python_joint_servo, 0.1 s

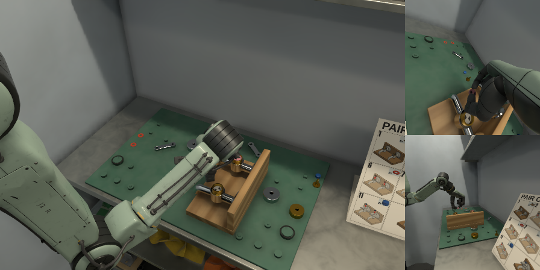R joints 19 3 115 34 -99 -54, 512 -18 118, 1 1 -100, 68 73 1, 7, tips 23 37 129, 24 73 131, 8 54 76, -13 51 68. Torso joints 755. Base. Camera 7 -443 841, 56 49 -66, 64 -77 -3
arm.servo_j([0.329, 0.059, 2.012, 0.600, -1.729, -0.945])
arm.gripper.move(0.007)
arm.move_thumb(0.023, 0.037, 0.129)
arm.move_index(0.024, 0.073, 0.131)
arm.move_middle(0.008, 0.054, 0.076)
arm.move_ring(-0.013, 0.051, 0.068)
torso.move(0.755)
base.move(0.000, 0.000, 0.000)

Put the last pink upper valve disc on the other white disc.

arm.servo_j([0.413, 0.077, 1.983, 0.634, -1.798, -1.048])
arm.gripper.move(0.000)
arm.move_thumb(0.023, 0.043, 0.126)
arm.move_index(0.025, 0.068, 0.128)
arm.move_middle(0.008, 0.053, 0.076)
